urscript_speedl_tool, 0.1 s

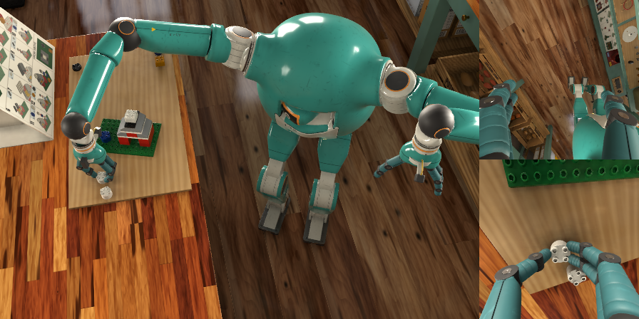R -431 1321 843, 5 100 -1, 99 -5 -15, 23, tips 0 -20 145, 12 19 146, -12 20 146. L 401 1125 696, 0 100 -1, -96 0 29, 126, tips 0 75 145, 12 -74 147, -12 -74 147. Base. Camera 2158, -1 83 56, 100 1 0

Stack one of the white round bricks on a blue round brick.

speedl(in_tool([0.000, 0.000, 0.000, 0.00, 0.00, 0.00]), a=5) # right
rq_move(241) # right
set_thumb([0.000, 0.009, -0.005]) # right
set_index([0.000, -0.013, -0.004]) # right
set_middle([0.000, -0.011, 0.002]) # right
speedl(in_tool([0.000, 0.000, 0.000, 0.00, 0.00, 0.00]), a=5) # left
rq_move(0) # left
set_thumb([0.000, 0.000, 0.000]) # left
set_index([0.000, 0.000, 0.000]) # left
set_middle([0.000, 0.000, 0.000]) # left
set_base([0.000, 0.000, 0.00])
